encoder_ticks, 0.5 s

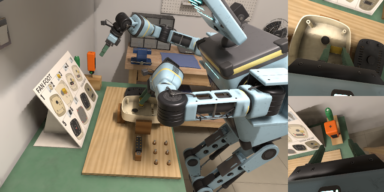R joints 120 49 -73 85 -111 83 39, 674 -345 1035, 52 -4 -85, -8 -100 0, 76. L joints 113 9 -88 113 -126 98 98, 463 -39 910, 51 -4 -86, -6 -100 1, 35. Torso joints 379. Base. Camera 572 849 1450, -11 -86 -50, -99 8 9
3413,2604,1213,3013,784,2988,2491,76,3328,2149,1049,3335,610,3162,3158,35,379,0,0,2048

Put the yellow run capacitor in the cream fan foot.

3413,2604,1213,3013,784,2988,2491,76,3316,2152,1030,3336,587,3152,3157,0,379,0,0,2048
